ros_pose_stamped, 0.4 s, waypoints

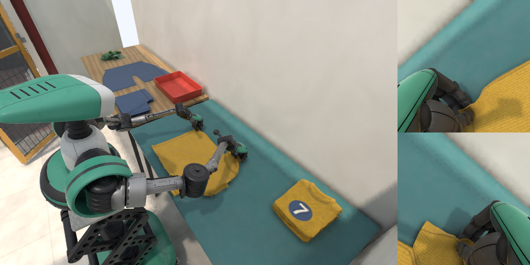R 697 -113 815, 0 0 -100, 100 -1 0, 0, tips 14 47 120, 17 59 126, 3 56 124, -12 52 121, -27 54 109. L 647 215 814, 0 -1 -100, -100 -1 0, 0, tips 16 -43 122, 21 -59 125, 3 -57 125, -12 -52 121, -28 -54 109. Base. Camera 96 -683 1717, 40 64 -66, 84 -54 -2
right_pose: {position: {x: 0.6974, y: -0.1135, z: 0.8152}, orientation: {x: 0.709, y: 0.705, z: -0.002, w: 0.000}}
right_gripper: {position: 0.0000}
right_thumb: {thumb_x: 0.0144, thumb_y: 0.0465, thumb_z: 0.1204}
right_index: {index_x: 0.0166, index_y: 0.0595, index_z: 0.1256}
right_middle: {middle_x: 0.0035, middle_y: 0.0556, middle_z: 0.1238}
right_ring: {ring_x: -0.0124, ring_y: 0.0525, ring_z: 0.1215}
right_little: {little_x: -0.0273, little_y: 0.0540, little_z: 0.1091}
left_pose: {position: {x: 0.6467, y: 0.2146, z: 0.8144}, orientation: {x: 0.711, y: -0.703, z: 0.004, w: 0.000}}
left_gripper: {position: 0.0000}
left_thumb: {thumb_x: 0.0157, thumb_y: -0.0433, thumb_z: 0.1220}
left_index: {index_x: 0.0210, index_y: -0.0589, index_z: 0.1253}
left_middle: {middle_x: 0.0031, middle_y: -0.0572, middle_z: 0.1251}
left_ring: {ring_x: -0.0124, ring_y: -0.0524, ring_z: 0.1214}
left_little: {little_x: -0.0280, little_y: -0.0541, little_z: 0.1090}
base: {forward: 0.0000, left: 0.0000, turn_left: 0.000}

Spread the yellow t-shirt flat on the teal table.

right_pose: {position: {x: 0.6905, y: -0.1150, z: 0.8402}, orientation: {x: 0.706, y: 0.708, z: -0.004, w: -0.001}}
right_thumb: {thumb_x: 0.0196, thumb_y: 0.0696, thumb_z: 0.1072}
right_index: {index_x: 0.0193, index_y: 0.0374, index_z: 0.1164}
right_middle: {middle_x: 0.0049, middle_y: 0.0490, middle_z: 0.1206}
right_ring: {ring_x: -0.0124, ring_y: 0.0523, ring_z: 0.1215}
right_little: {little_x: -0.0272, little_y: 0.0539, little_z: 0.1091}
left_pose: {position: {x: 0.6439, y: 0.2140, z: 0.8224}, orientation: {x: 0.711, y: -0.704, z: 0.000, w: 0.003}}
left_thumb: {thumb_x: 0.0198, thumb_y: -0.0713, thumb_z: 0.1069}
left_index: {index_x: 0.0200, index_y: -0.0379, index_z: 0.1173}
left_middle: {middle_x: 0.0041, middle_y: -0.0461, middle_z: 0.1201}
left_ring: {ring_x: -0.0124, ring_y: -0.0516, ring_z: 0.1214}
left_little: {little_x: -0.0280, little_y: -0.0540, little_z: 0.1090}
base: {forward: 0.0002, left: -0.0007, turn_left: 0.000}
